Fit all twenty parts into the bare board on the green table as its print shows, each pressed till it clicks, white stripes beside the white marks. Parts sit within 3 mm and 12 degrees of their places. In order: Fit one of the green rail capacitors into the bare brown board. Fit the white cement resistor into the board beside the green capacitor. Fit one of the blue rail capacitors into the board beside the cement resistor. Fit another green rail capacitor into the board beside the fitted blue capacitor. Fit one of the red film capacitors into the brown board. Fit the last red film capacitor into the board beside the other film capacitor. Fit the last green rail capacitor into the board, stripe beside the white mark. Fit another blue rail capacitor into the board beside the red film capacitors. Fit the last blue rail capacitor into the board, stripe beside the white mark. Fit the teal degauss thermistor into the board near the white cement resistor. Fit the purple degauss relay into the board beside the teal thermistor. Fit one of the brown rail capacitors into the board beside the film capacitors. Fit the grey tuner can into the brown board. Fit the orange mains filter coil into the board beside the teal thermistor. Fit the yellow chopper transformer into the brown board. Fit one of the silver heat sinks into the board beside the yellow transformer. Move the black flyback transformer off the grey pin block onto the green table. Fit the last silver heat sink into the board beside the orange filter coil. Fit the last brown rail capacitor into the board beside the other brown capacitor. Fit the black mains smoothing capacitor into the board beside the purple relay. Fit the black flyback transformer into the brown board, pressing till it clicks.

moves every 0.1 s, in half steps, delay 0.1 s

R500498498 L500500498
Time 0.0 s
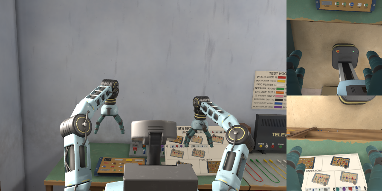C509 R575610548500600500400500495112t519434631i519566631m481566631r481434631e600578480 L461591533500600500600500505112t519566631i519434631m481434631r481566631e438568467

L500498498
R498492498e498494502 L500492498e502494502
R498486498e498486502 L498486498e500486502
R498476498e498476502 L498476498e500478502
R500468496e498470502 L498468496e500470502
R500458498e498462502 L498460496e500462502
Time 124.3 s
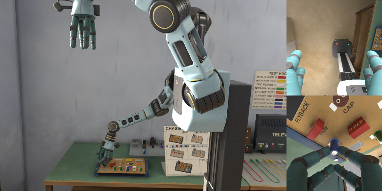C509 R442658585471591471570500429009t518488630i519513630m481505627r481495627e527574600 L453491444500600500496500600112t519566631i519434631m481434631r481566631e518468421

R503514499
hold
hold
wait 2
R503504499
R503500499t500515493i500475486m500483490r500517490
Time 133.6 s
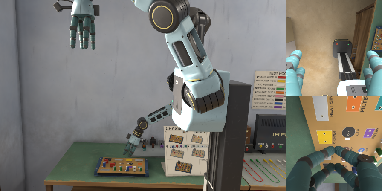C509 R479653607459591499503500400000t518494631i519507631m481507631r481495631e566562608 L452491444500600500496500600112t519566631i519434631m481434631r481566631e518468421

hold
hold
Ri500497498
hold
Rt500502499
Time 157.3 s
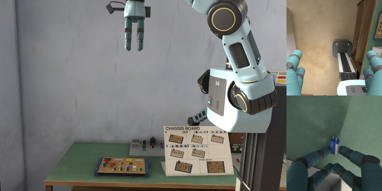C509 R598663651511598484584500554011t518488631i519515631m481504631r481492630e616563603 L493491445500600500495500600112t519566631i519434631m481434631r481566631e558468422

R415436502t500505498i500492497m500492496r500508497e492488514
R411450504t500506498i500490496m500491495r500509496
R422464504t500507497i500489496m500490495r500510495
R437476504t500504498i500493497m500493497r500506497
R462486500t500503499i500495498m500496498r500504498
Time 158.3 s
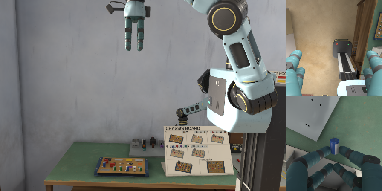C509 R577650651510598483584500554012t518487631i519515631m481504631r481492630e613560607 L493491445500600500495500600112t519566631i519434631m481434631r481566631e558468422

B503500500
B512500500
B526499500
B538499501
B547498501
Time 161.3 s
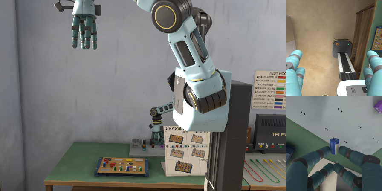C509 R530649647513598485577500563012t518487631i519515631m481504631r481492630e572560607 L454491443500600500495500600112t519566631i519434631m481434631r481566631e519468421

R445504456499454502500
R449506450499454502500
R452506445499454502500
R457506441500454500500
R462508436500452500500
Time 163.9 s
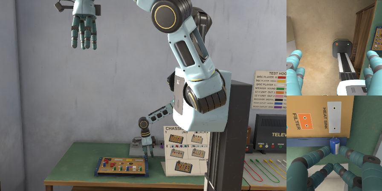C509 R514657613520598500499500600012t518487631i519515631m481505631r481492631e566561609 L454491443500600500495500600112t519566631i519434631m481434631r481566631e520468421

R501512498
R504508498t500502499
R503506499
hold
R501506498m500497499
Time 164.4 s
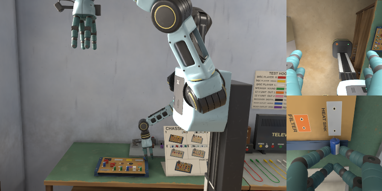C509 R514660613520598500499500600012t518487631i519515631m481505631r481492631e566562608 L454491443500600500495500600112t519566631i519434631m481434631r481566631e520468421

hold
hold
hold
hold
Rt501504499i500492497m500492496r500507497
Rt501507498i500487495m500488494r500511495
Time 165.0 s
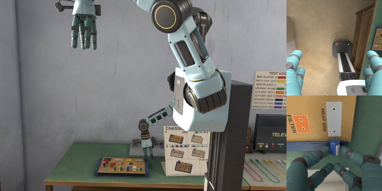C509 R514661613520598500499500600012t518487630i519515631m481505631r481492631e565563608 L454491443500600500495500600112t519566631i519434631m481434631r481566631e519468421

Rr500512495
R504500498
R504498498r500511495
R504494498
R502486497499498497500
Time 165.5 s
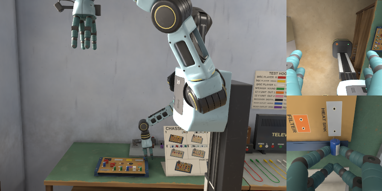C509 R514661613520598500499500600011t519488631i519515630m481504630r481492631e565563608 L454491443500600500495500600112t519566631i519434631m481434631r481566631e519468421

R503480495500498493500t500506498i500489496m500490495r500509496
R504474493501500484500t500503499i500494498m500494498r500505498
R506474490501500472500t500502499i500495498m500496498r500504498
R508476486501500461500
R512480484501500453500t499504499i500494498m500494497r500505498
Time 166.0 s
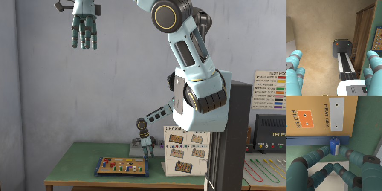C509 R515657612529596501498500600012t519487631i519515630m481504631r481492631e563562609 L454491443500600500495500600112t519566631i519434631m481434631r481566631e520468421

R513484482500500451500
R514488481499500448500t500505498i500493498m500493497r500507497
R514496478499500448500t500504499i500494499m500495498r500505498
R514502478500500451500t500503499i500495498
R511510479501500456500
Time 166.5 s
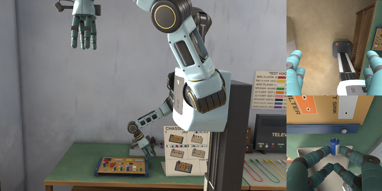C509 R518654609560580501498500600012t518487631i519515631m481504631r481492631e551568607 L454491443500600500495500600112t519566631i519434631m481434631r481566631e520468421

R509516482500500465500
R507522485500500477500
R506524490
R504518493
hold
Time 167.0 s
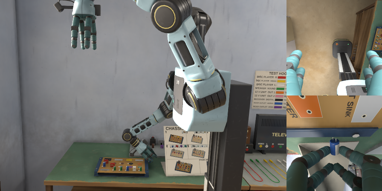C509 R520658606575566501499500600012t518487631i519515630m481504631r481492631e541576600 L454491443500600500495500600112t519566631i519434631m481434631r481566631e520468421

hold
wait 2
R497500498i501496499m500496498r500503498
R491500499i501496499
R489498498i501496499
R491494499t500502499i501495499r500504499
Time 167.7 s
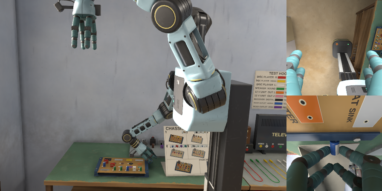C509 R519659606575566501499500600012t518487631i519515631m481504631r481491630e539577599 L454491443500600500495500600112t519566631i519434631m481434631r481566631e520468421

R492492498
R494490499
R494490499
R494492499
R494492499i501496498
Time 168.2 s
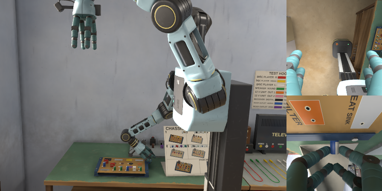C509 R517658606575566501499500600012t518487631i519515631m481504631r481491631e538577599 L454491443500600500495500600112t519566631i519434631m481434631r481566631e520468421

R494492499i501496498
Ri501497499m500497499
R496494500501500503500i501497499r500503499
R497496498500500512500
R498496499500500523500i501496499
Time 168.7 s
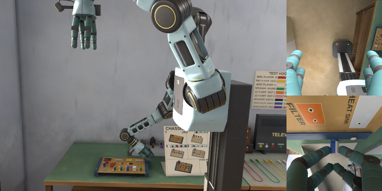C509 R516657606575566501499500600012t518487631i519515631m481504631r481491631e538577599 L454491443500600500495500600112t519566631i519434631m481434631r481566631e520468421

R501498498501500533500i501496499
R504498498500500538500i501496499
R507498497499500539500i501496499
R508498498499500539500e560456532
R508500498499500539500
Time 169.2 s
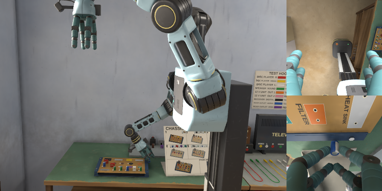C509 R515657606560580501499500600012t518487631i519515631m481505631r481491631e547572605 L454491443500600500495500600112t519566631i519434631m481434631r481566631e520468421

R508502498499500539500
R508502498499500539500
R508502498500500538500
R507500497500500526500
R504500498501500514500
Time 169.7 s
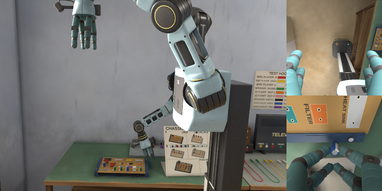C509 R516658606536593500498500600012t518487631i519515631m481505631r481491631e560563609 L454491443500600500495500600112t519566631i519434631m481434631r481566631e520468421

hold
hold
R501498498
hold
Rt500506498i501490496m500491496r500509496
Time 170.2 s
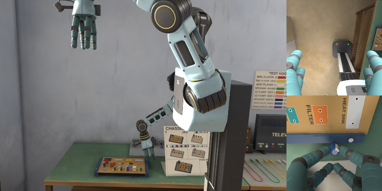C509 R516658605530595500498500600012t518487631i519515631m481505631r481491631e562561610 L454491443500600500495500600112t519566631i519434631m481434631r481566631e519468421

Rt500512495i501481491m500483490r500518491
Rt500517492i501474486m500476484r500525485
Ri501475486m500476484
hold
Ri501475487
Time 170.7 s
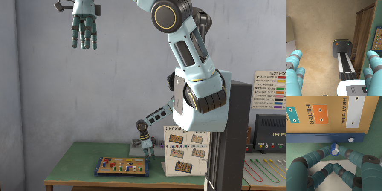C509 R516658605530595500498500600009t518488630i519514630m481503630r481493630e562561610 L454491443500600500495500600112t519566631i519434631m481434631r481566631e520468421

Ri501475487
hold
hold
R501486498t500514494i501477489m500479487r500521488
R499474497t500512495i501480490m500481489r500519489
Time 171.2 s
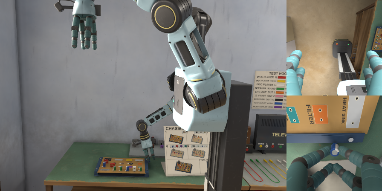C509 R516658605530595500498500600009t518488630i519514630m481503630r481493630e562561610 L454491443500600500495500600112t519566631i519434631m481434631r481566631e520468421

R487464494501496503500i501481491m500482490r500518490
R472466488501492503500t500511496i501482492m500483491r500517491
R453474481500482507500t500510496i501483492m500484491r500516492
R440484475499472509500i501483492
R430492473499464513500i501483493m500485492r500515493
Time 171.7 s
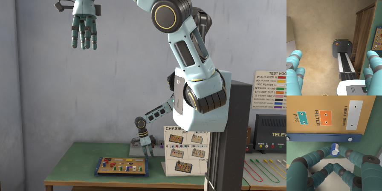C509 R512652604528596502494500600010t518488630i519514630m481503630r481493630e561559611 L454491443500600500495500600112t519566631i519434631m481434631r481566631e520468421

R425496473498460515500t500509497i501484493
R422498473497458517500i501484493
R421500472495456516500t500511496i501480491m500482490r500518491
R419502471495456516500t500514494i501477489m500479487r500521488
R419504471493456515500t500509497i501484493m500486492r500514493
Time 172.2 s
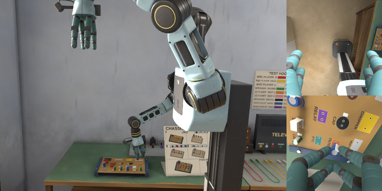C509 R497652599518598506468500595010t518488631i519514630m481503630r481493630e554563611 L454491443500600500495500600112t519566631i519434631m481434631r481566631e520468421

R419504471492456516500t500511495i501481491m500483490r500517490
R422504473492458514500t500514494i501478489m500480487r500521488
R429502475492462514500t500516493i501475487m500477485r500524486
R436502477493466512500t500518491i501472484m500474482r500526483
R449500483494472510500t500519490i501469482m500472480r500529481
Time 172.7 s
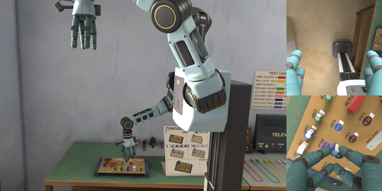C509 R481653593507600505441500581009t518488630i519514630m481503630r481493630e546569607 L454491443500600500495500600112t519566631i519434631m481434631r481566631e520468421

R462500486496478507500t500514493i501476487m500478486r500522487
R477498491t500508497i501484493m500486493r500514493
R490498494i501484493
R498498496499498502500i501484493
R501498498i501484493
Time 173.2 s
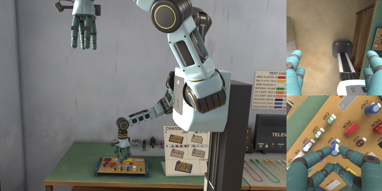C509 R473653590502600502430500571010t518488630i519514630m481504630r481493630e541571605 L454491443500600500495500600112t519566631i519434631m481434631r481566631e520468421

hold
hold
R505500503498500496500
R507504504493500493500
R509510505489500491500
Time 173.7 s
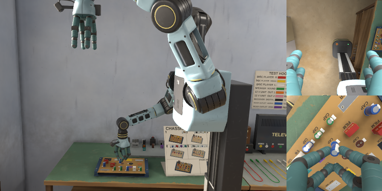C509 R473653590502600502430500571010t518488630i519514630m481504631r481493630e541571605 L454491443500600500495500600112t519566631i519434631m481434631r481566631e520468421

R507516504489500491500
R505520503
R504520500
hold
R503506499
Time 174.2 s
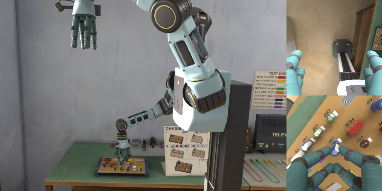C509 R474657591508600496430508571010t518488630i519514630m481504631r481493630e540572604 L454491443500600500495500600112t519566631i519434631m481434631r481566631e520468421

hold
hold
hold
R501500498
R501504498
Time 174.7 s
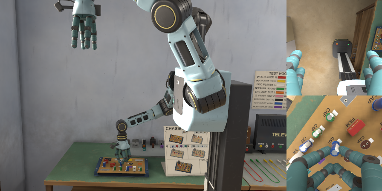C509 R474658592508600496430508571010t518488630i519514630m481504631r481493630e540573604 L454491443500600500495500600112t519566631i519434631m481434631r481566631e520468421

R501506498
R502508497
R504508498
R503510499
R503512499i501482492m500484491r500516492
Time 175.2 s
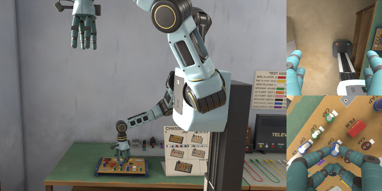C509 R474659591508600496430508571010t518488630i519514630m481504631r481493630e539573603 L454491443500600500495500600112t519566631i519434631m481434631r481566631e520468421

R503512499t500512496i501479490m500481489r500519490
R504514500t500514494i501476487m500478486r500522487
R504512500t501516492i500473485m500475483r500525485
Rt501518491i500471483m500473481r500527482
Rt500520490i500468480m500470478r500530479
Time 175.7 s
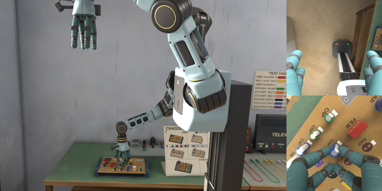C509 R474661591507600496430508571009t518488630i519513630m481503630r481493630e539574602 L454491443500600500495500600112t519566631i519434631m481434631r481566631e520468421

hold
R503506499
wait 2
R503504499
R503500499t500515493i500475487m500477485r500523486
Rt500505498i500491497m500492496r500508496
R503498499t500499500i500501500m500501500r500499500
Rt500497500i500503500m500503500r500497500
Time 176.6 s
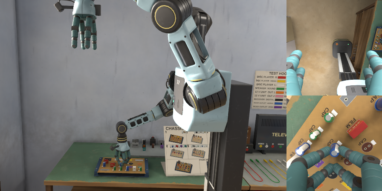C509 R474661592507600496430508571009t518488630i519514630m481503630r481493630e539574602 L454491443500600500495500600112t519566631i519434631m481434631r481566631e520468421

R503494499t500495500i500505500m500505500r500495500
R503482499t500493500i500507500m500513500r500491500
R503468499t500495501i500507501m500513501
R508450510501498498500t500498501i500501501r500494501
R516438524t501496500i500503500m500510500r500492500
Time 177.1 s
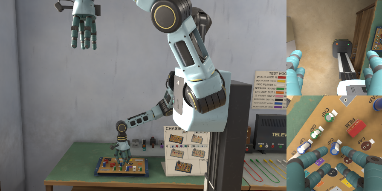C509 R474658592508600496430508571024t518480630i519521630m481514631r481484630e540573603 L454491443500600500495500600112t519566631i519434631m481434631r481566631e520468421

R529436553503494499500t501496500i500502500r500493500
R543444578503490499500r500495500e529426553
R553456601504486498500
R559466614505482496500
R560476619508476495500
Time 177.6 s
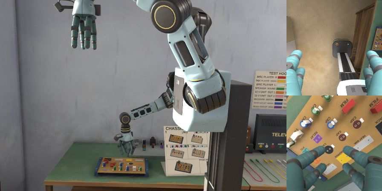C509 R479647603508600498427507568031t519476631i519524631m481524631r481477631e545561612 L454491443500600500495500600112t519566631i519434631m481434631r481566631e520468421

R562484620510472495500
R563490623512468496500
R563496623514464497500
R561502622514462497500
R560508619517458496500
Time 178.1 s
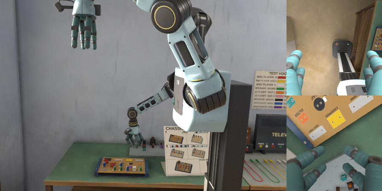C509 R491645628510599505415506553031t519476631i519524631m481524631r481477631e549547618 L454491443500600500495500600112t519566631i519434631m481434631r481566631e520468421

R557516613518456497500
R555522605518454497500
R548530593519454500500
R544538581518456502500
R535544566515460502500
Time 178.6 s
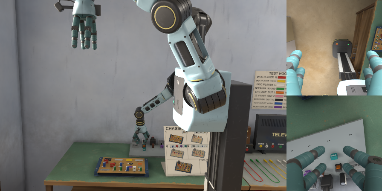C509 R501648651508598519403503525031t519476631i519524631m481524631r481476631e552546618 L454491443500600500495500600112t519566631i519434631m481434631r481566631e520468421

R528546550513464501500
R518542532511470502500
R512536519511478502500
R506522509506486501500
hold
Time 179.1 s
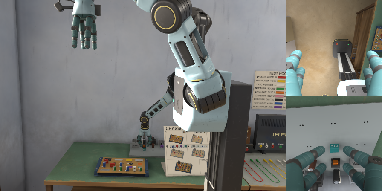C509 R506657662501596528400500502031t519476631i519524631m481524631r481476631e553552616 L454491444500600500495500600112t519566631i519434631m481434631r481566631e520468421

R501502498
R502500497
hold
hold
R502500508
R501504522
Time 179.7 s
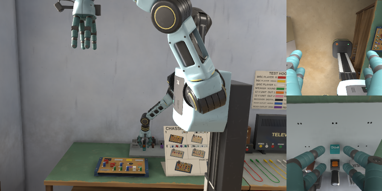C509 R506658663500596529400500499031t519476631i519524631m481524631r481476631e553553616 L454491443500600500495500600112t519566631i519434631m481434631r481566631e520468421

R500514531
R500522531
R501528522
R501526510
R502518501
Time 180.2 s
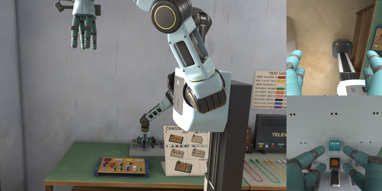C509 R506662668500596529400500499031t519476631i519524631m481524631r481476631e550559613 L454491444500600500495500600112t519566631i519434631m481434631r481566631e520468421

R501508498
hold
Rt500504500i500496500m500496500r500504500
hold
Rt500504500i500496500m500496500r500504500
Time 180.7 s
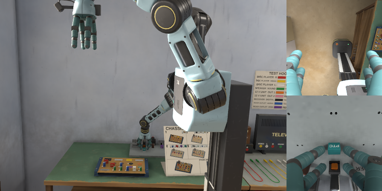C509 R506664669500596529400500499030t519477631i519523631m481524631r481477631e548562612 L454491443500600500495500600112t519566631i519434631m481434631r481566631e520468421

Rt500504500i500496500m500496500r500504500
Rt500503499i500495499m500495499r500505499
Rt500514494i500478491m500478491r500522491
Rt500505499i500493498m500493498r500507498
Rt500513496i500480492m500484493r500516493
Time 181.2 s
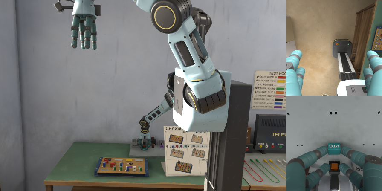C509 R506664669500596529400500499017t519483630i519517630m481514629r481487629e548562612 L454491443500600500495500600112t519566631i519434631m481434631r481566631e520468421

Rt500522490i500467482m500478487r500521487
Rt500532480i500455465m500466472r500534472
Rt500533478i500454462m500466470r500534470
Rt499534478i500452460m500465469r500535468
Rt499533479
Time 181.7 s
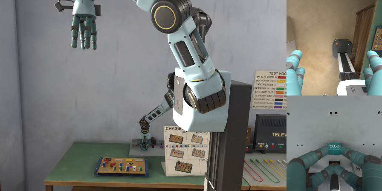C509 R506664669500596529400500499014t519485629i519516630m481505626r481496626e548562612 L454491443500600500495500600112t519566631i519434631m481434631r481566631e520468421

Ri500452459
hold
hold
R502484497
R501472494
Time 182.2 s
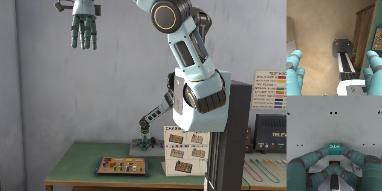C509 R506664669500596529400500499014t518485629i519516630m481505626r481496626e548562612 L454491443500600500495500600112t519566631i519434631m481434631r481566631e520468421

R501464472
R497466444
R493472409
R490478383500500500500
R490482364
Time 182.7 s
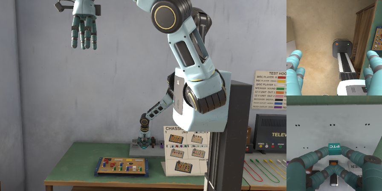C509 R505658660500595530400500499014t518485629i519516630m481505626r481496626e553554616 L454491444500600500495500600112t519566631i519434631m481434631r481566631e520468421

R488484356
R487484353e510482504
R487486353
R487488353
R488488352
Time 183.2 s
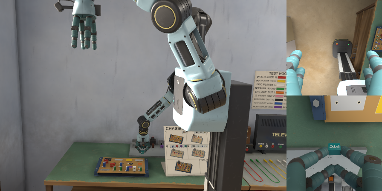C509 R502655631500595530400500498014t518485629i519516630m481505626r481496626e556548617 L454491443500600500495500600112t519566631i519434631m481434631r481566631e520468421

R487490353
R486490358
R486492370
R489492385
R492494406
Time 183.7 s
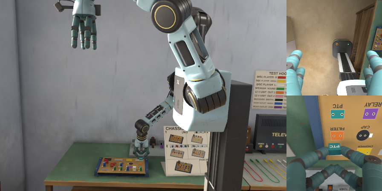C509 R500654603500595530400500499014t518485629i519516630m481505626r481496626e557556614 L454491443500600500495500600112t519566631i519434631m481434631r481566631e520468421

R493496428
R496498453t501533480i499452458
R499498476
hold
hold
